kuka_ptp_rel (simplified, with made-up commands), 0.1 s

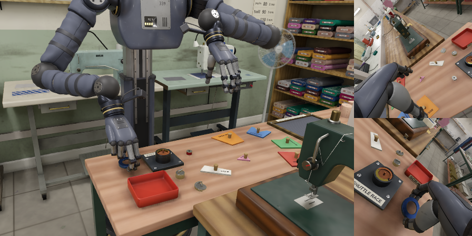R joints 10 37 -27 106 21 -62 28, 509 -242 20, 0 0 -100, 99 11 0, 47, tips 15 14 124, 24 76 125, 6 76 125, -10 43 55, -22 42 50. L joints 66 34 -76 126 37 -98 81, 465 76 213, 0 0 -100, -100 0 0, 96, tips 15 12 123, 21 -106 124, 4 -106 125, -13 -107 122, -28 -104 102. Torso joints 754. Camera 1187 -439 434, -83 43 -36, 44 90 4

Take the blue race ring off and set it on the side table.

R: PTP_REL {A1 -0.03, A2 -0.14, A3 -0.09, A4 -0.53, A5 -0.07, A6 0.47, A7 -0.12}
R: GRIP(31.7)
L: PTP_REL {A1 0.01, A2 -0.07, A3 -0.01, A4 -0.12, A5 0.01, A6 0.02, A7 -0.04}
